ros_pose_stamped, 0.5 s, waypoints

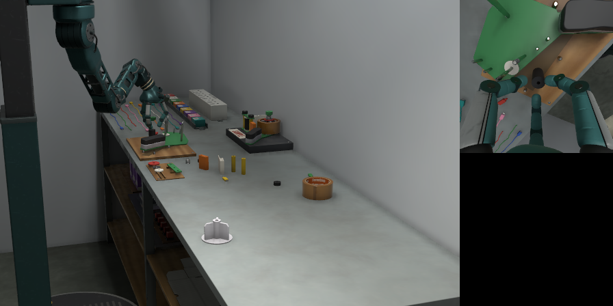R 400 392 883, 0 -1 -100, -100 -1 0, 35, tips 0 -26 152, 22 13 152, -22 13 152. Base. Camera -117 -2298 1526, 29 92 -27, 95 -30 0
pose: {position: {x: 0.3997, y: 0.3915, z: 0.8828}, orientation: {x: 0.709, y: -0.705, z: 0.002, w: 0.002}}
gripper: {position: 0.0351}
thumb: {thumb_x: 0.0000, thumb_y: -0.0265, thumb_z: 0.1523}
index: {index_x: 0.0221, index_y: 0.0128, index_z: 0.1525}
middle: {middle_x: -0.0222, middle_y: 0.0128, middle_z: 0.1525}
base: {forward: 0.0000, left: 0.0000, turn_left: 0.000}

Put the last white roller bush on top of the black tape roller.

pose: {position: {x: 0.3994, y: 0.3912, z: 0.9677}, orientation: {x: 0.709, y: -0.705, z: 0.002, w: 0.002}}
gripper: {position: 0.0350}
thumb: {thumb_x: 0.0000, thumb_y: -0.0261, thumb_z: 0.1522}
index: {index_x: 0.0225, index_y: 0.0132, index_z: 0.1525}
middle: {middle_x: -0.0221, middle_y: 0.0126, middle_z: 0.1524}
